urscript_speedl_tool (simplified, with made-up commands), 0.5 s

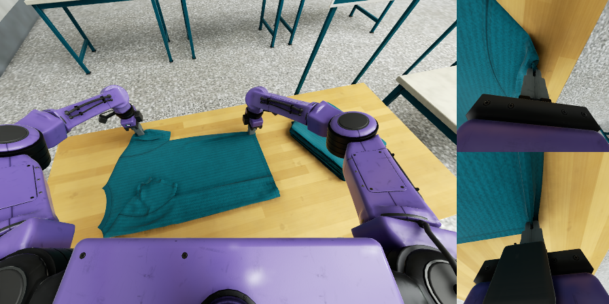R 110 661 496, 0 100 1, -24 0 97, 4. L -411 645 481, 0 100 0, -24 0 97, 4. Base. Head 0 60. Camera 1489, 0 87 50, 100 0 0

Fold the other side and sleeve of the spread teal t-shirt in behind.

right: speedl(in_tool([-0.001, -0.018, -0.021, -0.13, 0.00, 0.00]), a=5)
right: rq_move(251)
left: speedl(in_tool([0.004, -0.060, -0.069, -0.13, 0.00, 0.00]), a=5)
left: rq_move(253)
set_base([0.000, 0.000, 0.000])
set_head([0.00, 0.00])
